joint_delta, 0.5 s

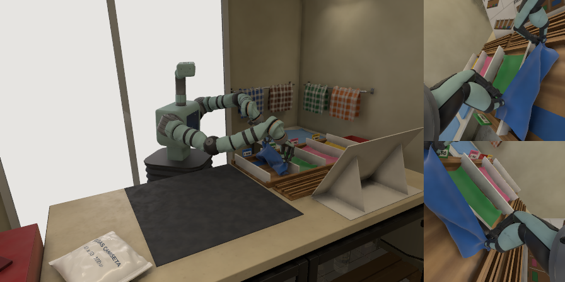R joints 72 37 -20 52 96 -100 1, 656 -239 76, -3 -3 -100, 71 70 -5, 0, tips 12 29 105, 18 39 104, 3 36 104. L joints 109 13 -80 64 101 -105 122, 550 -98 113, 0 0 -100, -97 -26 0, 0, tips 13 -28 104, 18 -38 104, 3 -36 105. Torso joints 303. Base. Camera 753 -1522 589, -32 89 -31, 94 32 -5

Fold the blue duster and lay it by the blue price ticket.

R475515500528507489508501t503521492i498488494m501495497 L491475489500508497548501t502481493i497512494m502504497 B500500500
